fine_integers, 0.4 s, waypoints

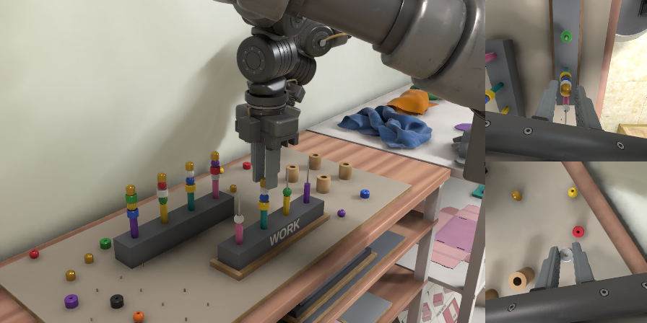R 643 1 67, 15 40 -91, 94 -34 0, 19. L 421 275 152, 0 0 -100, -97 23 0, 25. Base. Camera -70 906 521, 60 -70 -39, -76 -65 0
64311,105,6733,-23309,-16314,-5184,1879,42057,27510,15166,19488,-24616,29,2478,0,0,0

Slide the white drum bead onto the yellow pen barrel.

59302,4432,9740,-23119,-16533,-5147,1295,42520,30569,17799,23051,-20942,451,2978,3,0,-3
